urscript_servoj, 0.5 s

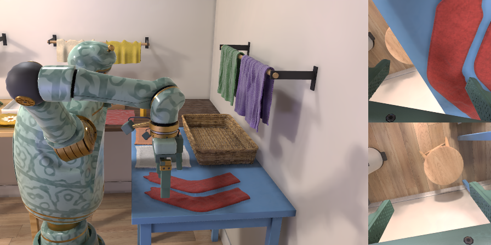R joints 31 138 -19 112 164 -96 30, 339 -472 300, 0 0 -100, 0 100 0, 110. L joints 109 7 -93 107 113 -87 87, 407 -92 129, 9 -25 -96, 64 76 -14, 110. Torso joints 236. Base. Camera 261 -1232 715, 15 93 -33, 99 -15 4
servoj([0.5454, 2.4067, -0.3306, 1.9464, 2.8563, -1.6832, 0.5303]) # right
rq_move(0) # right
servoj([1.8942, 0.1157, -1.6181, 1.8642, 1.9660, -1.5098, 1.5212]) # left
rq_move(0) # left
set_torso([0.236])
set_base([0.000, 0.000, 0.0000])

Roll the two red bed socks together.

servoj([0.5448, 2.4061, -0.3307, 1.9469, 2.8546, -1.6819, 0.5306]) # right
servoj([1.8444, 0.0958, -1.5986, 1.8791, 2.1621, -1.8079, 1.7860]) # left
set_base([0.000, 0.000, 0.0002])
